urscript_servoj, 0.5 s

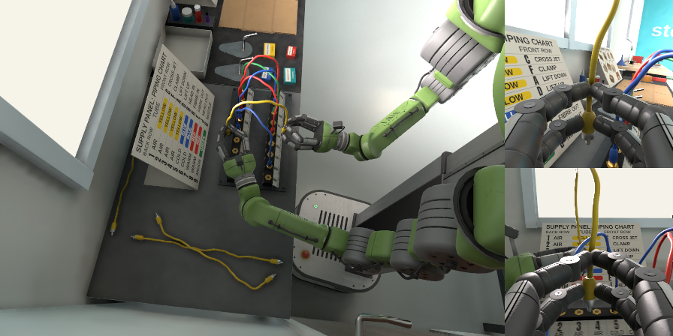R joints -54 -54 22 114 56 57 2, 387 -84 993, 98 13 15, 12 -99 3, 0, tips 18 -2 146, 18 8 148, -18 11 145, -18 -11 145. L joints -6 -10 17 84 113 -57 15, 558 -39 968, 58 -81 12, -82 -57 7, 0, tips 18 8 147, 18 -6 147, -18 -11 145, -18 11 145. Torso joints 708. Base. Camera 383 389 1776, 8 -38 -92, -96 -28 3
servoj([-0.9386, -0.9472, 0.3879, 1.9887, 0.9708, 1.0028, 0.0318]) # right
rq_move(255) # right
set_thumb([0.018, -0.002, 0.146]) # right
set_index([0.018, 0.008, 0.148]) # right
set_middle([-0.018, 0.011, 0.145]) # right
set_ring([-0.018, -0.011, 0.145]) # right
servoj([-0.0976, -0.1725, 0.2977, 1.4714, 1.9757, -1.0003, 0.2636]) # left
rq_move(255) # left
set_thumb([0.018, 0.008, 0.147]) # left
set_index([0.018, -0.006, 0.147]) # left
set_middle([-0.018, -0.011, 0.145]) # left
set_ring([-0.018, 0.011, 0.145]) # left
set_torso([0.708])
set_base([0.000, 0.000, 0.0000])

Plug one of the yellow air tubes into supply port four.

servoj([-0.5869, -0.8630, 0.3205, 1.8525, 0.7194, 0.6441, 0.5405]) # right
set_thumb([0.019, 0.030, 0.122]) # right
set_index([0.018, -0.040, 0.106]) # right
set_middle([-0.018, -0.033, 0.111]) # right
set_ring([-0.018, 0.033, 0.112]) # right
servoj([-0.0615, 0.0754, 0.2099, 1.2066, 2.0850, -1.4552, 0.3139]) # left
set_thumb([0.019, -0.028, 0.122]) # left
set_index([0.018, 0.041, 0.106]) # left
set_middle([-0.018, 0.032, 0.112]) # left
set_ring([-0.018, -0.032, 0.112]) # left
set_base([0.000, 0.000, -0.0006])
